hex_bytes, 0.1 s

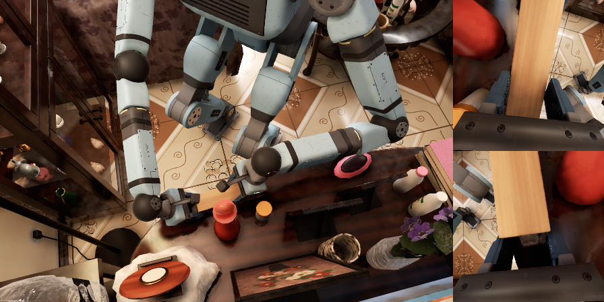R -126 987 260, 62 76 19, 30 0 -95, 49. L 8 946 302, -40 91 -13, -30 0 95, 53. Camera 1012, -3 91 41, 100 3 0

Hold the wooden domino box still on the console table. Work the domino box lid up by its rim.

8008008008008008009428108047CA8008008008B3
